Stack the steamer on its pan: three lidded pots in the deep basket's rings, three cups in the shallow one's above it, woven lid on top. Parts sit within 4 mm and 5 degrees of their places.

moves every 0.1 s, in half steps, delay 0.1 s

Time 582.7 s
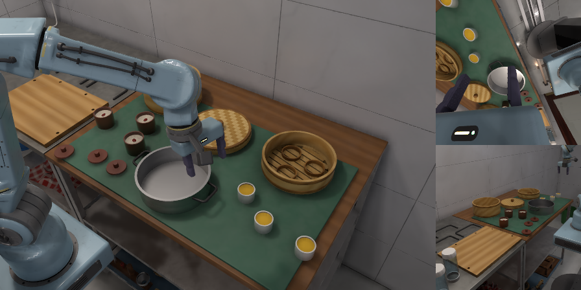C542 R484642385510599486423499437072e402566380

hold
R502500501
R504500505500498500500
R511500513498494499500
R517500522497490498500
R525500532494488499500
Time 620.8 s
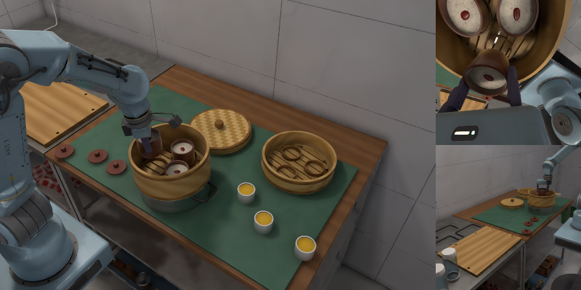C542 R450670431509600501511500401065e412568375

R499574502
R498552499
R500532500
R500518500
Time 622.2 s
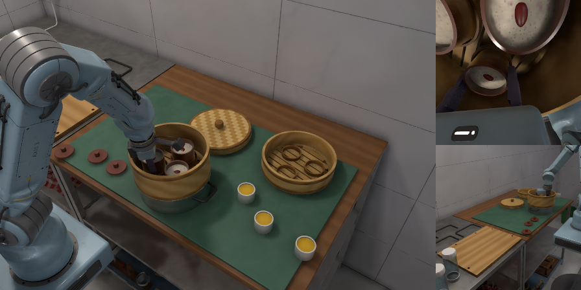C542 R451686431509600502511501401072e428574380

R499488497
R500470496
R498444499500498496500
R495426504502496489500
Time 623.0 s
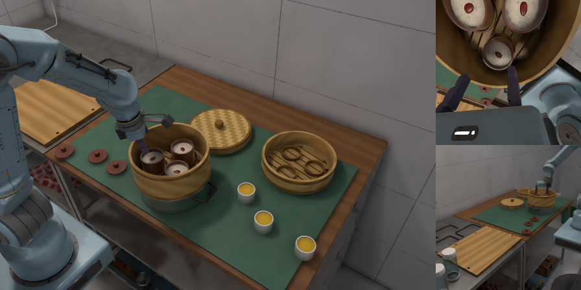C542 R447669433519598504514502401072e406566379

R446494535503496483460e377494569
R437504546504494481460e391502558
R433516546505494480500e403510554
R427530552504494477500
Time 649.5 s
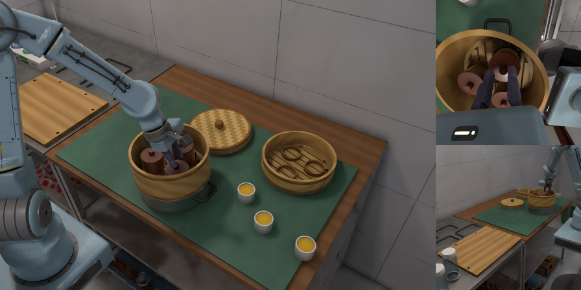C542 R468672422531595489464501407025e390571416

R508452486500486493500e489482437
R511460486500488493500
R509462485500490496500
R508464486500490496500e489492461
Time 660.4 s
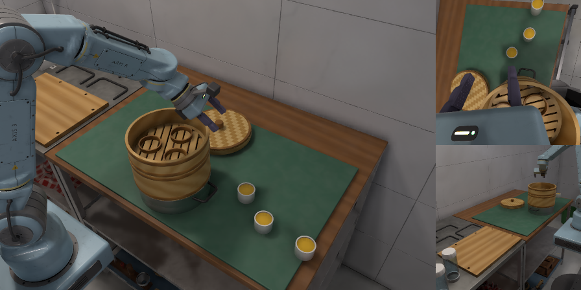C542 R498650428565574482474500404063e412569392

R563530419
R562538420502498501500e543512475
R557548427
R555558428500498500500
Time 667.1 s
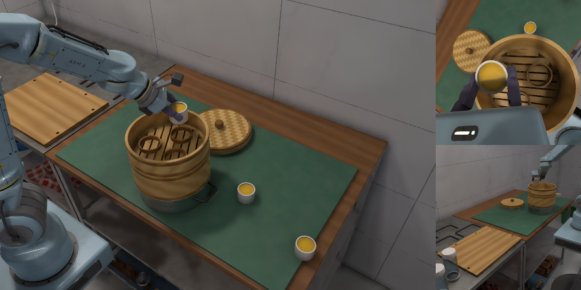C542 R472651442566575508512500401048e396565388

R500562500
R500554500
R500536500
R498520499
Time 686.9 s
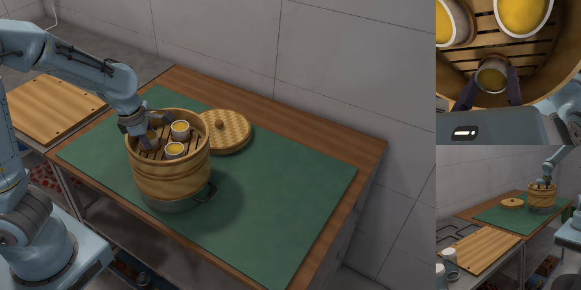C542 R450667433522598500501500400050e398565385

hold
hold
hold
R499486497499500497500
R502468497499502495500
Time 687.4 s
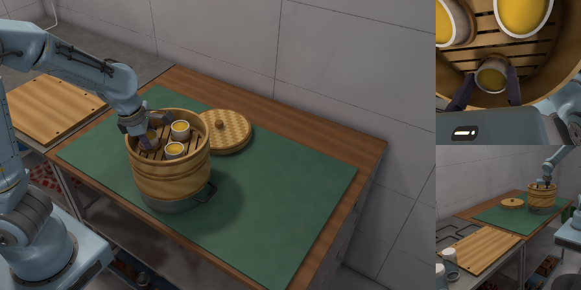C542 R450667433522598500501500400058e398565385

R509442505499504490500
R521424520499504486500
R535424542499504483500
R547440561497506482487
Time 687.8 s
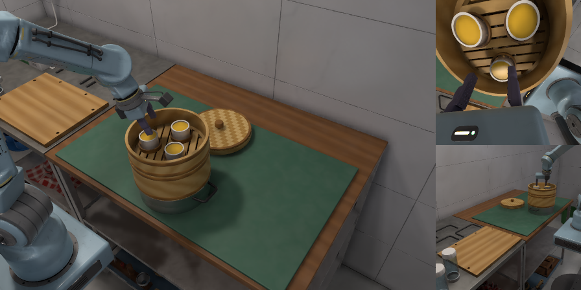C542 R453653435531595499498500400058e387564387

R557468569496506484500
R557490572499504483500
R559508577499504483500
R561522581500506481500
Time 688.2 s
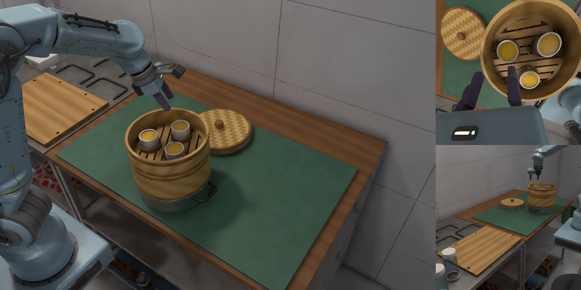C542 R466647450542590496494498400045e406567386

R560536580498506480500
R559546577498504480500
R556554573498504480500e574554575
R554558570498506480500e566558577
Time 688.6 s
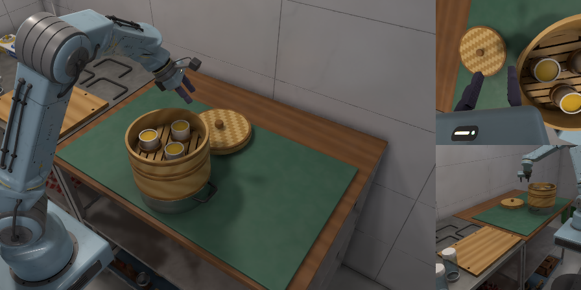C542 R479655467554584492489498401045e427576399

R552566566498506480500
R547570561500504481500
R544576554500504481500
R540582550498504480500
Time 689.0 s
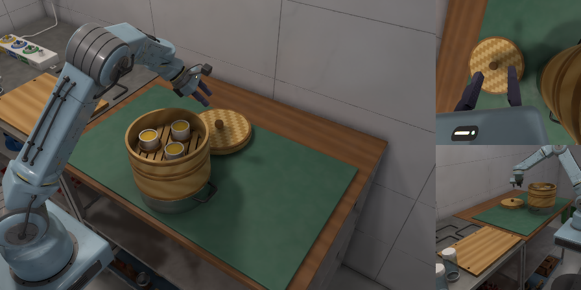C542 R490669481565575489485499401045e439589416

R534586541497504482500e527570572
R524586530499504483500e523570563
R516572516499502486500e514554546
R508550507499502490500
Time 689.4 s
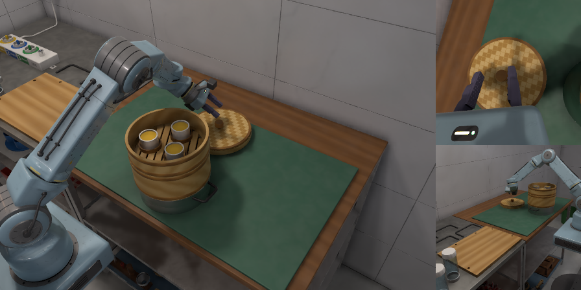C542 R496688490574566485481499402045e445604432

R503524499
R500510500
hold
hold
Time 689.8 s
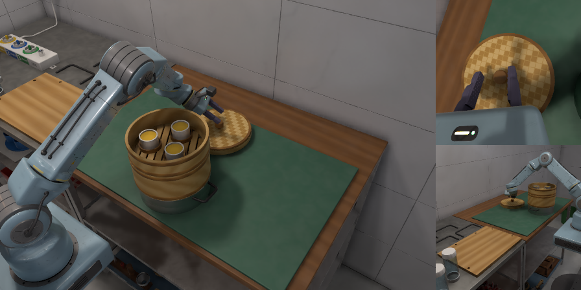C542 R497692490576563484480500402045e446609436

hold
R500516500
R502532501
R502538504498500499500
R500532507
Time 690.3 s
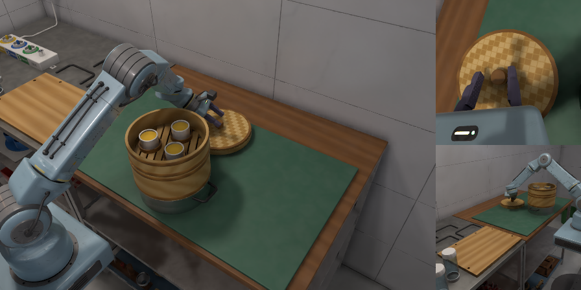C542 R497697490576563484480499402045e447611437

R499522509
R501512505
R501506503
hold
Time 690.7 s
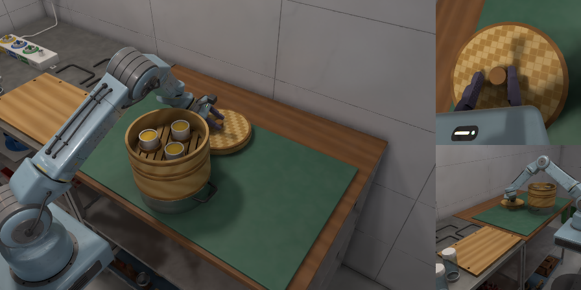C542 R497701492576563484480499402045e447614440

R500500500
R501498498500500500474
hold
R500500500
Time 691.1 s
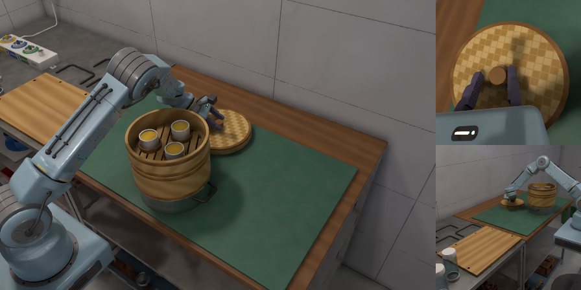C542 R497701492576563484480499402043e448615440

hold
hold
hold
hold
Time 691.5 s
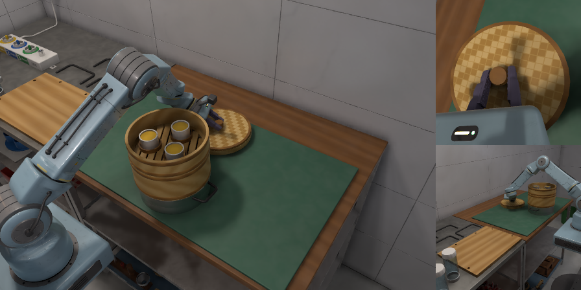C542 R497701492576563484480499402029e448615440

hold
R500486500
R500468500e498482487
R500436500e493464477
R500412500
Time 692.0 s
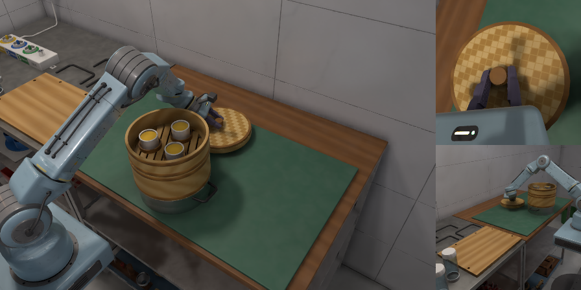C542 R497698492576563484480499402029e447613439

R497398501
R498394499
R497392493e473446463
R494394487
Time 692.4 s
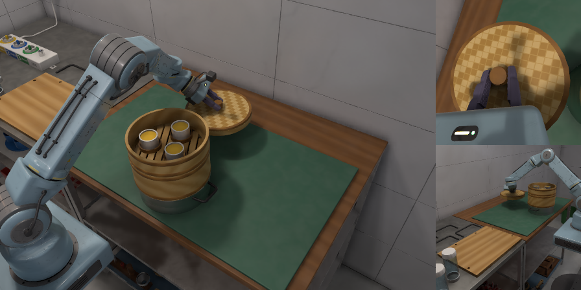C542 R497677492576563484480499402029e442601433

R490398478
R481400470
R475408457
R469416447e456444437
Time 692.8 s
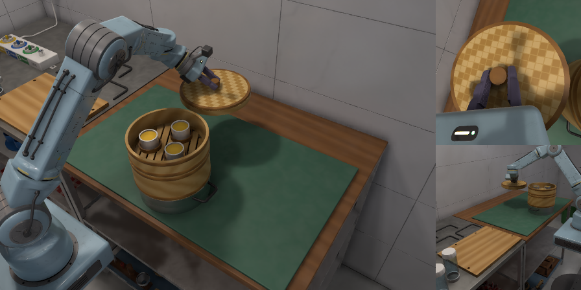C542 R494655487576563484480499402029e434589424

R464428436e453446430
R460438427
R455450419
R451464415
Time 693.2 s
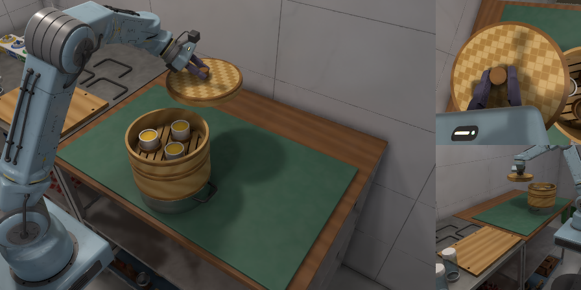C542 R487639474576563484480499402029e424577410

R450478412
R448490408500500500500
R448502408
R449514409
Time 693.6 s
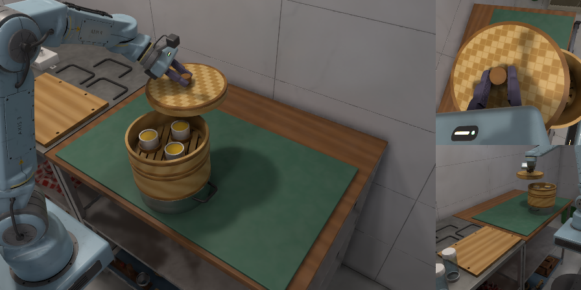C542 R476634454576563485481499402029e406568395

R454530417
R460540430
R475538457
R487530478
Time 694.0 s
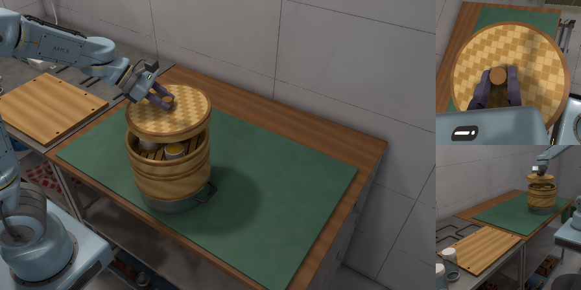C542 R466640437576563485481499402029e388565387

R497518493
hold
R500500500
hold
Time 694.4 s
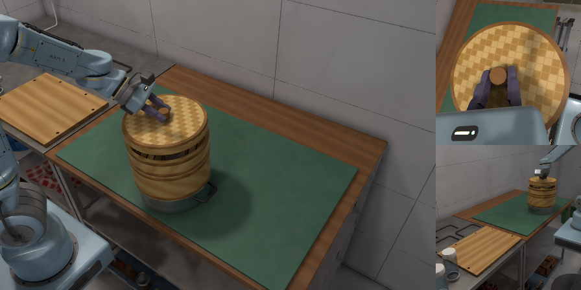C542 R464644434576563484480499402029e388564387

R500500500
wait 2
R500510500
R499522502501500498500
R499526502
R498522499
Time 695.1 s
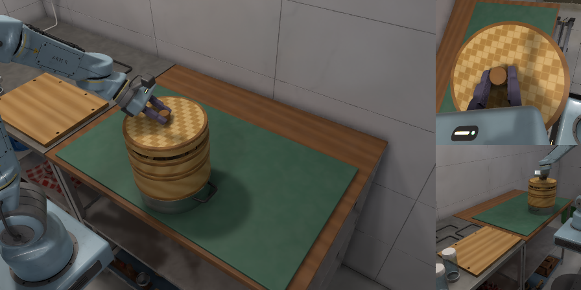C542 R464646434576562484480500402029e390565387

R498516499
R500510500
hold
hold
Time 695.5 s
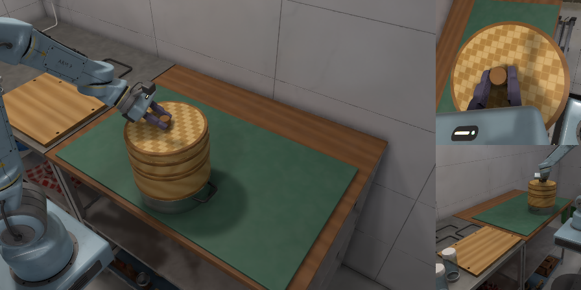C542 R464650434577562485480500402029e393565389

hold
R500500500500500500512
hold
hold
R500500500
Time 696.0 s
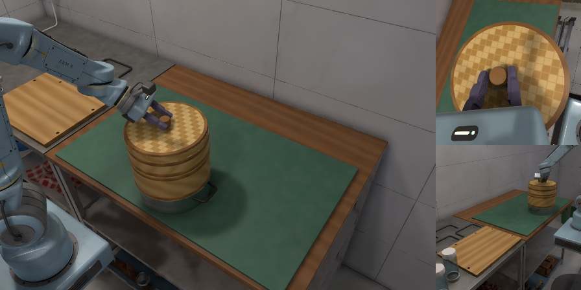C542 R464650434577562484480499402040e393565389

hold
hold
R500492496
R499480495500500500531
R496458500
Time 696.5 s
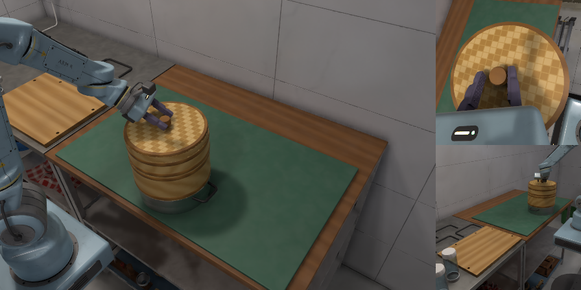C542 R464650433577562484480499402041e392565388

R494442510
R491432527
R485432545
R480444558
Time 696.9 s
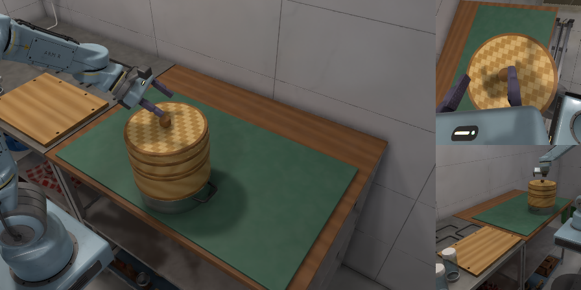C542 R462638436577562484480500402072e385564385

R479464559
R484482546
R490492529
R496496514
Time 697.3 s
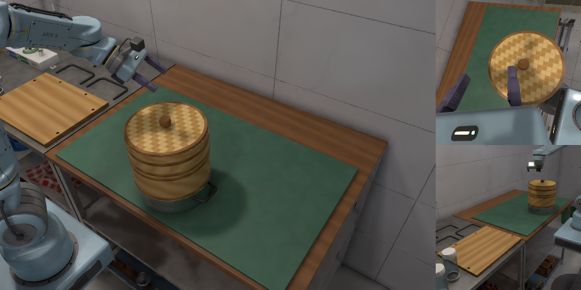C542 R458630447576562484480499402072e388565388

hold
hold
hold
R500500500
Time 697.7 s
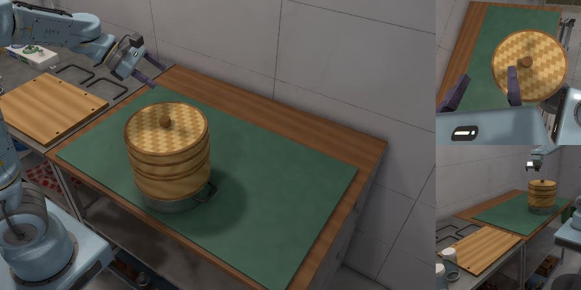C542 R458629449577562484480499402072e389565388

hold
hold
hold
hold
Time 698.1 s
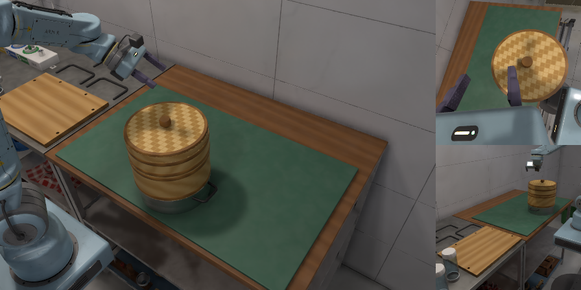C542 R458629449577562484480499402072e389565388

hold
hold
hold
hold
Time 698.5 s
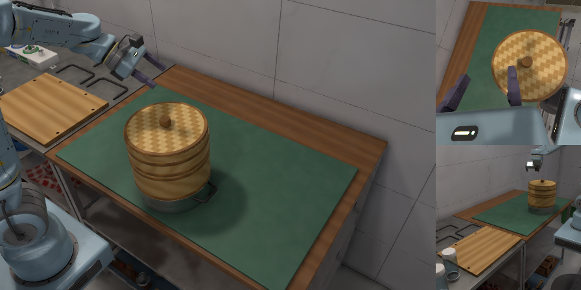C542 R458629449577562484480499402072e389565388

done
